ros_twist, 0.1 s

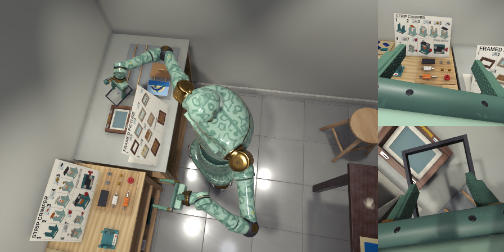R 377 -582 162, 42 0 -91, 18 -98 8, 79. L 494 137 396, 67 -72 -19, -74 -65 -14, 110. Base. Camera 384 374 1659, -14 -31 -94, -81 59 -7

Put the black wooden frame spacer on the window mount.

right_twist: {linear: {x: 0.174, y: 0.153, z: -0.139}, angular: {x: -0.01, y: -0.15, z: 1.12}}
right_gripper: {position: 0.082}
left_twist: {linear: {x: 0.000, y: 0.000, z: 0.000}, angular: {x: 0.00, y: 0.00, z: 0.00}}
left_gripper: {position: 0.110}
cmd_vel: {linear: {x: 0.000, y: 0.000}, angular: {z: 0.00}}
